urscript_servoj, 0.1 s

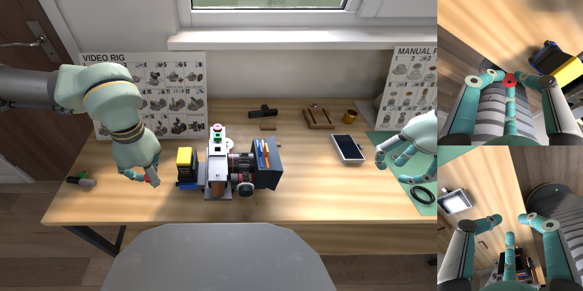R joints 101 79 -89 122 -125 123 50, 360 -406 190, 0 0 -100, -64 76 0, 33, tips 0 -25 147, 22 12 147, -21 12 146. L joints 104 42 -102 131 -114 98 37, 372 166 146, 0 1 -100, 93 -36 0, 19, tips 0 16 146, 16 -10 146, -16 -9 146. Torso joints 295. Base. Head -1 49. Camera 103 -2 567, 66 -1 -76, -1 -100 0
servoj([1.7662, 1.3803, -1.5521, 2.1236, -2.1782, 2.1526, 0.8774]) # right
rq_move(195) # right
set_thumb([0.000, -0.025, 0.147]) # right
set_index([0.022, 0.012, 0.147]) # right
set_middle([-0.021, 0.012, 0.146]) # right
servoj([1.8115, 0.7306, -1.7838, 2.2820, -1.9952, 1.7073, 0.6411]) # left
rq_move(220) # left
set_thumb([0.000, 0.016, 0.146]) # left
set_index([0.016, -0.010, 0.146]) # left
set_middle([-0.016, -0.009, 0.146]) # left
set_torso([0.295])
set_base([0.000, 0.000, 0.0000])
set_head([-0.0095, 0.8527])

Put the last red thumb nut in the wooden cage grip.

servoj([1.7665, 1.3810, -1.5517, 2.1238, -2.1773, 2.1523, 0.8772]) # right
rq_move(196) # right
servoj([1.8057, 0.5591, -1.6916, 2.2268, -1.9539, 1.7490, 0.8751]) # left
rq_move(246) # left
set_thumb([0.000, 0.003, 0.139]) # left
set_index([-0.002, 0.000, 0.137]) # left
set_middle([0.001, 0.000, 0.137]) # left
